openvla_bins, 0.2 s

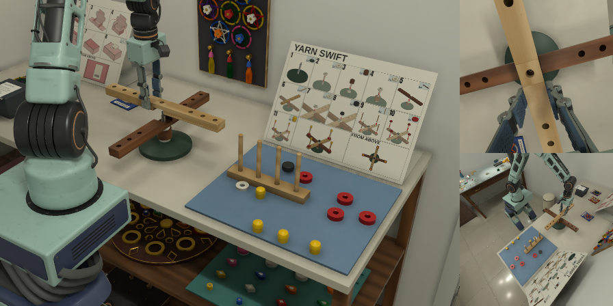R -220 -153 1513, 0 84 54, -55 45 -70, 35. Base. Camera 1610, 0 -84 -54

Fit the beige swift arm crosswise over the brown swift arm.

128 131 129 128 128 128 49 128 128 128
